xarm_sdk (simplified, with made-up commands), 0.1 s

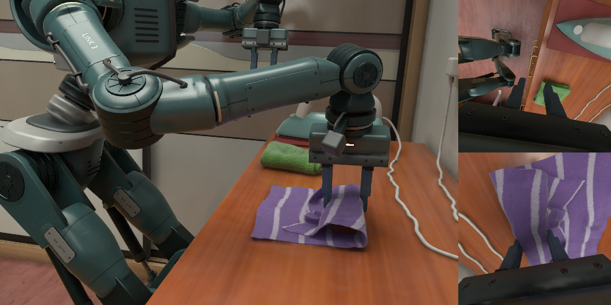R 541 -224 754, 4 21 -98, -100 -2 -4, 42. L 306 239 897, 2 -17 -99, 100 4 1, 35. Base. Camera 546 -934 993, -26 94 -24, 96 27 4
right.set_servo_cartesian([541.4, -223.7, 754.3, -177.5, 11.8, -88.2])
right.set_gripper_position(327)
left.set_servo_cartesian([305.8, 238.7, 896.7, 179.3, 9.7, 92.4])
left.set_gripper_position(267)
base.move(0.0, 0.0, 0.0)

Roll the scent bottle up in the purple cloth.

right.set_servo_cartesian([535.8, -223.6, 756.5, -168.3, 12.0, -86.3])
right.set_gripper_position(250)
left.set_servo_cartesian([305.7, 238.6, 896.7, 179.3, 9.7, 92.4])
base.move(-0.1, -0.2, 0.0)
